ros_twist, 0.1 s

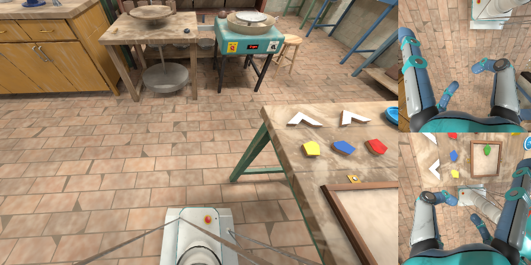R 330 -245 1141, -19 -22 -96, -72 69 -1, 36, tips 0 -25 111, 96 0 109, 0 25 111, -93 0 111. L 329 257 1141, 0 1 -100, -70 -71 -1, 36, tips 0 25 111, 95 0 110, 0 -25 111, -96 0 108. Base. Head 0 55. Camera 148 0 1160, 57 0 -82, 0 -100 0

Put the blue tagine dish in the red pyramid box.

right_twist: {linear: {x: 0.000, y: 0.000, z: 0.000}, angular: {x: 0.00, y: 0.00, z: 0.00}}
right_gripper: {position: 0.036}
right_thumb: {thumb_x: 0.000, thumb_y: 0.000, thumb_z: 0.000}
right_index: {index_x: 0.000, index_y: 0.000, index_z: 0.000}
right_middle: {middle_x: 0.000, middle_y: 0.000, middle_z: 0.000}
right_ring: {ring_x: 0.000, ring_y: 0.000, ring_z: 0.000}
left_twist: {linear: {x: 0.000, y: 0.000, z: 0.000}, angular: {x: 0.00, y: 0.00, z: 0.00}}
left_gripper: {position: 0.036}
left_thumb: {thumb_x: 0.000, thumb_y: 0.000, thumb_z: 0.000}
left_index: {index_x: 0.000, index_y: 0.000, index_z: 0.000}
left_middle: {middle_x: 0.000, middle_y: 0.000, middle_z: 0.000}
left_ring: {ring_x: 0.000, ring_y: 0.000, ring_z: 0.000}
cmd_vel: {linear: {x: 0.251, y: 0.000}, angular: {z: 0.00}}
head: {pan: 0.00, tilt: 0.00}
